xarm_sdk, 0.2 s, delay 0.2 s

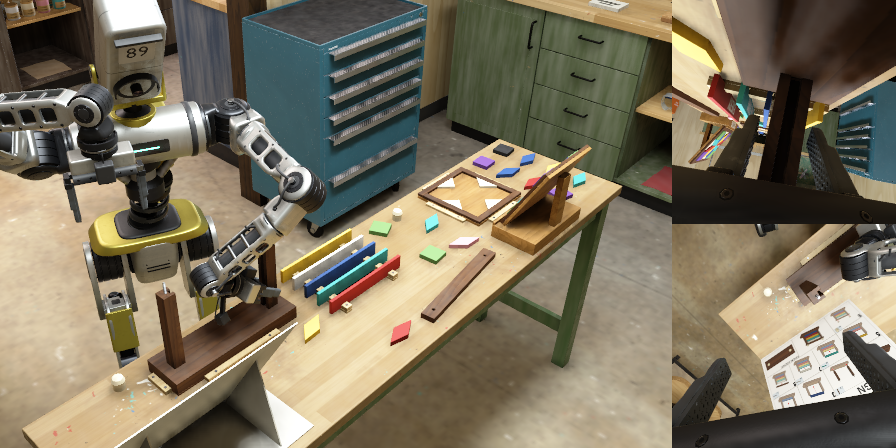R 389 -107 470, 0 0 -100, 0 100 0, 110. L 272 221 90, -32 75 -58, -92 -40 -1, 48. Base. Camera 1615 -174 1225, -76 33 -56, 39 92 1
right.set_servo_cartesian([388.8, -106.6, 469.8, 180.0, 0.0, 180.0])
right.set_gripper_position(850)
left.set_servo_cartesian([271.9, 220.9, 89.6, -179.4, 54.9, -65.9])
left.set_gripper_position(369)
base.move(0.0, 0.0, 0.0)

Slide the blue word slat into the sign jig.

right.set_servo_cartesian([388.8, -106.6, 469.7, 180.0, 0.0, 180.0])
left.set_servo_cartesian([274.9, 215.4, 93.1, -179.3, 54.9, -65.8])
base.move(-0.2, 0.0, 0.0)
